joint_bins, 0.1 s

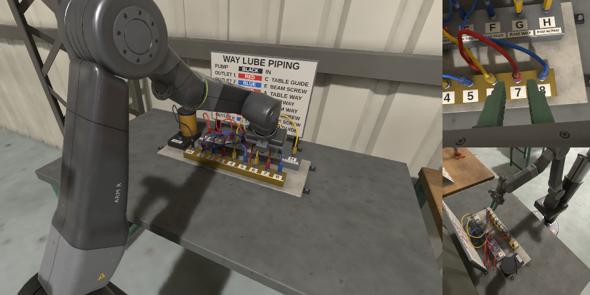R joints 8 32 80 10 36 -18, 666 -122 938, 54 4 -84, 6 -100 0, 24. Torso joints 350. Base. Camera 27 -307 1356, 74 42 -53, 49 -87 0

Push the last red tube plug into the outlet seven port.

129 120 127 127 137 129 57 128 128 128 128
